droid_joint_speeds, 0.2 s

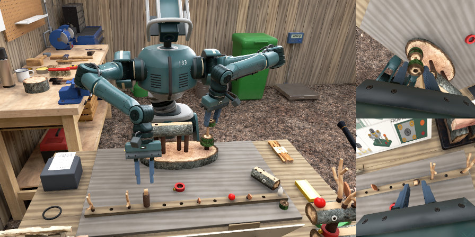R joints 105 21 -114 70 -89 61 -128, 647 -132 980, 41 0 -91, -1 -100 -1, 30. L joints 116 42 -107 110 -61 84 -87, 387 141 1039, -15 -9 -98, 50 -87 0, 39. Torso joints 385. Base. Camera 1350 -120 1556, -88 12 -46, 13 99 1

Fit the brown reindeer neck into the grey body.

[-0.19, -0.11, -0.04, -0.22, -0.08, -0.14, -0.05, 0.72, -0.01, 0.00, 0.00, 0.19, -0.07, -0.11, 0.17, 0.74, 0.000, 0.000, 0.000, 0.00]
